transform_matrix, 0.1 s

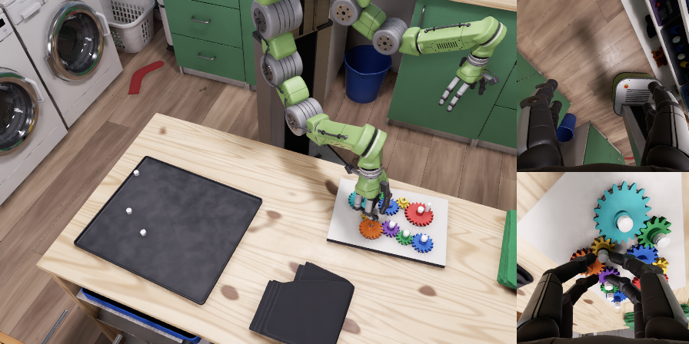R 580 -189 65, 25 5 -97, -19 98 0, 18, tips 18 -17 146, 18 17 146, -18 14 145, -18 -14 145. L 398 350 97, 0 0 -100, 0 -100 0, 126, tips 18 74 147, 18 -74 147, -18 -74 147, -18 74 147. Base. Camera 1037 -808 1148, -55 30 -78, 52 85 -4
right matrix: -0.948 -0.193 0.252 0.580 -0.188 0.981 0.047 -0.189 -0.257 -0.003 -0.966 0.065; gripper: 0.018; thumb: 0.018 -0.017 0.146; index: 0.018 0.017 0.146; middle: -0.018 0.014 0.145; ring: -0.018 -0.014 0.145
left matrix: 1.000 -0.001 -0.001 0.398 -0.001 -1.000 0.001 0.350 -0.001 -0.001 -1.000 0.097; gripper: 0.126; thumb: 0.018 0.074 0.147; index: 0.018 -0.074 0.147; middle: -0.018 -0.074 0.147; ring: -0.018 0.074 0.147
base: 0.000 0.000 0.000

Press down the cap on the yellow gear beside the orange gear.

right matrix: -0.948 -0.194 0.253 0.580 -0.188 0.981 0.047 -0.189 -0.257 -0.003 -0.966 0.065; gripper: 0.020; thumb: 0.018 -0.018 0.146; index: 0.018 0.018 0.146; middle: -0.018 0.018 0.146; ring: -0.018 -0.017 0.146
left matrix: 1.000 -0.001 -0.002 0.398 -0.001 -1.000 0.000 0.350 -0.002 0.000 -1.000 0.097
